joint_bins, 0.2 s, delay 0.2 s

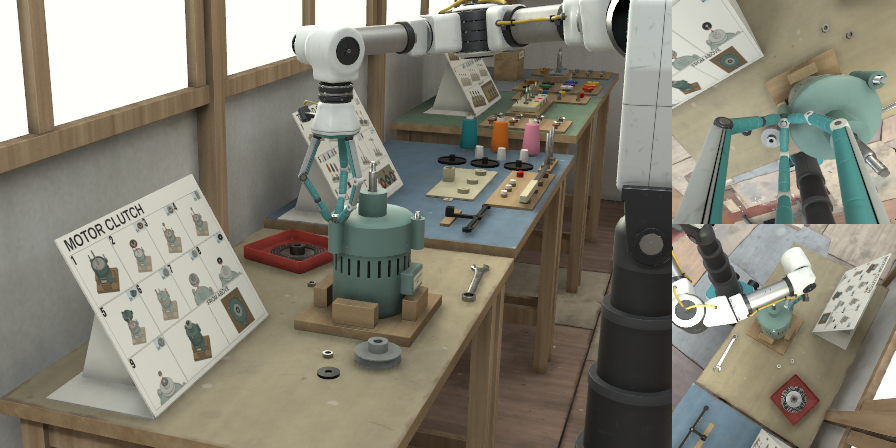R joints 80 40 -84 92 -98 89 22, 527 -125 216, -1 1 -100, -86 -51 0, 12, tips 0 -13 199, 11 6 199, -11 7 200. Torso joints 405. Base. Camera 59 1417 696, 28 -91 -29, -96 -29 1

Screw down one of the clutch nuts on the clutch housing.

127 129 129 129 128 128 206 0 128 128 128 128 128 128 128 128 128 128 128 128 128
